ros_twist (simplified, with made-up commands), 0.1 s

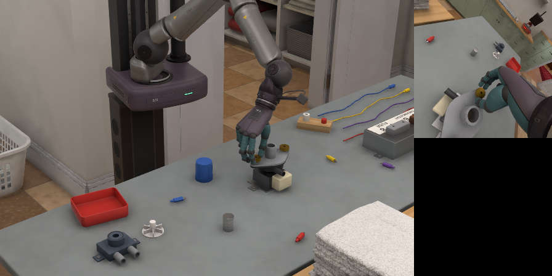R 615 73 104, 1 1 -100, 36 -93 0, 29, tips 14 25 124, 23 68 125, 6 69 125, -10 40 65, -22 39 59. Base. Camera 2046 -820 1014, -79 41 -45, 46 89 0

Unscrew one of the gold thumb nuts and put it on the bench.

twist: {linear: {x: 0.001, y: -0.004, z: -0.003}, angular: {x: -0.01, y: -0.02, z: -1.99}}
gripper: {position: 0.032}
thumb: {thumb_x: 0.001, thumb_y: 0.010, thumb_z: -0.003}
index: {index_x: 0.000, index_y: 0.000, index_z: 0.000}
middle: {middle_x: 0.000, middle_y: 0.000, middle_z: 0.000}
ring: {ring_x: 0.000, ring_y: 0.000, ring_z: 0.000}
little: {little_x: 0.000, little_y: 0.000, little_z: 0.000}
cmd_vel: {linear: {x: 0.000, y: 0.000}, angular: {z: 0.00}}
